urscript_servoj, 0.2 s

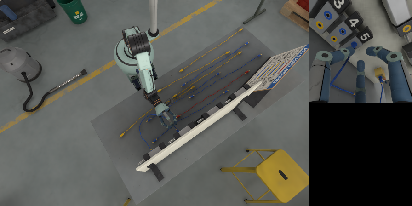R joints 16 34 121 -17 -68 74, 616 -115 981, 99 0 -12, 5 -92 39, 28, tips 0 -22 146, 18 11 146, -18 11 147. Torso joints 243. Base. Camera 844 -285 2083, -35 13 -93, 54 84 -8
servoj([0.2768, 0.5966, 2.1096, -0.2989, -1.1955, 1.2959])
rq_move(205)
set_thumb([0.000, -0.022, 0.146])
set_index([0.018, 0.011, 0.146])
set_middle([-0.018, 0.011, 0.147])
set_torso([0.243])
set_base([0.000, 0.000, 0.0000])

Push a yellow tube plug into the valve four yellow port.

servoj([0.2774, 0.4561, 2.2311, -0.1683, -1.1183, 1.2558])
rq_move(203)
set_thumb([0.000, -0.023, 0.146])
set_index([0.019, 0.011, 0.147])
set_middle([-0.019, 0.012, 0.147])
